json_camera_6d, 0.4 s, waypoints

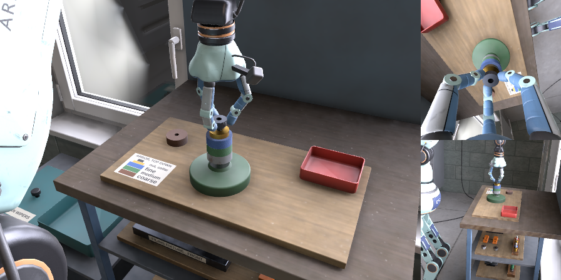R 16 -39 677, 4 83 56, -99 11 -10, 25, tips 0 -20 146, 14 14 146, -20 4 146. Base. Camera 494, -3 -83 -55
{"arm": {"position": [0.016, -0.039, 0.677], "rotation": [0.150, 0.545, -0.825, -0.988, 0.114, -0.104], "gripper": 0.025, "thumb": [0.000, -0.020, 0.146], "index": [0.014, 0.014, 0.146], "middle": [-0.020, 0.004, 0.146]}, "base": [0.000, 0.000, 0.000]}

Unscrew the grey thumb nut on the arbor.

{"arm": {"position": [0.014, -0.039, 0.675], "rotation": [0.806, 0.305, -0.508, -0.592, 0.465, -0.659], "gripper": 0.009, "thumb": [0.000, -0.008, 0.141], "index": [0.006, -0.006, 0.138], "middle": [0.000, 0.008, 0.139]}, "base": [0.000, 0.000, 0.000]}
